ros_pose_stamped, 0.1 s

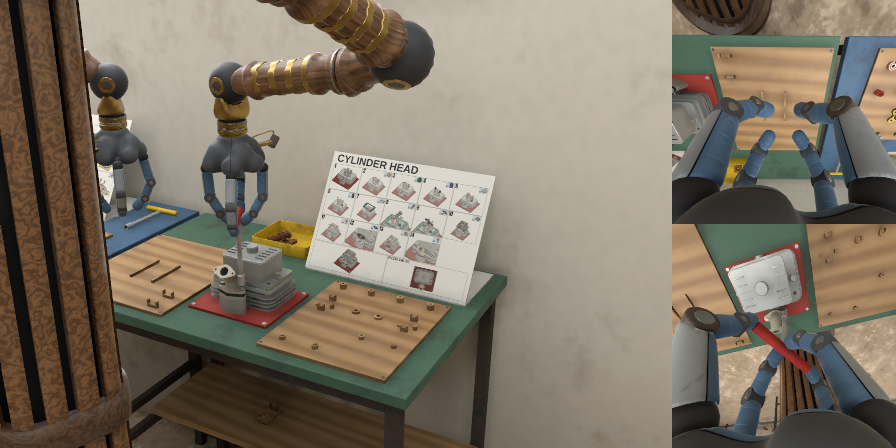R 413 207 221, 0 0 -100, -65 -76 0, 103, tips 0 -61 178, 14 0 178, 0 62 178, -13 0 178. L 309 525 189, 0 0 -100, -91 42 0, 46, tips 0 33 179, 33 0 179, 0 -33 179, -33 0 179. Base. Camera -441 -1088 807, 61 70 -36, 75 -66 0
right_pose: {position: {x: 0.4127, y: 0.2071, z: 0.2210}, orientation: {x: -0.939, y: 0.344, z: -0.001, w: 0.000}}
right_gripper: {position: 0.1029}
right_thumb: {thumb_x: 0.0000, thumb_y: -0.0609, thumb_z: 0.1778}
right_index: {index_x: 0.0144, index_y: -0.0003, index_z: 0.1777}
right_middle: {middle_x: 0.0000, middle_y: 0.0616, middle_z: 0.1779}
right_ring: {ring_x: -0.0129, ring_y: -0.0001, ring_z: 0.1780}
left_pose: {position: {x: 0.3086, y: 0.5246, z: 0.1891}, orientation: {x: 0.540, y: -0.842, z: 0.000, w: 0.002}}
left_gripper: {position: 0.0460}
left_thumb: {thumb_x: 0.0000, thumb_y: 0.0329, thumb_z: 0.1788}
left_index: {index_x: 0.0327, index_y: 0.0002, index_z: 0.1789}
left_middle: {middle_x: 0.0001, middle_y: -0.0327, middle_z: 0.1786}
left_ring: {ring_x: -0.0327, ring_y: -0.0001, ring_z: 0.1790}
base: {forward: 0.0000, left: 0.0000, turn_left: 0.000}

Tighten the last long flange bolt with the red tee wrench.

right_pose: {position: {x: 0.4124, y: 0.2070, z: 0.2181}, orientation: {x: -0.948, y: 0.317, z: 0.001, w: 0.000}}
right_gripper: {position: 0.0882}
right_thumb: {thumb_x: 0.0010, thumb_y: -0.0310, thumb_z: 0.1689}
right_index: {index_x: -0.0196, index_y: -0.0003, index_z: 0.1527}
right_middle: {middle_x: 0.0008, middle_y: 0.0204, middle_z: 0.1648}
right_ring: {ring_x: 0.0182, ring_y: -0.0002, ring_z: 0.1549}
left_pose: {position: {x: 0.3085, y: 0.5247, z: 0.1890}, orientation: {x: 0.540, y: -0.842, z: 0.000, w: 0.002}}
left_gripper: {position: 0.0463}
left_index: {index_x: 0.0332, index_y: 0.0001, index_z: 0.1789}
left_middle: {middle_x: 0.0001, middle_y: -0.0330, middle_z: 0.1787}
left_ring: {ring_x: -0.0331, ring_y: -0.0002, ring_z: 0.1791}
base: {forward: -0.0001, left: -0.0001, turn_left: 0.000}
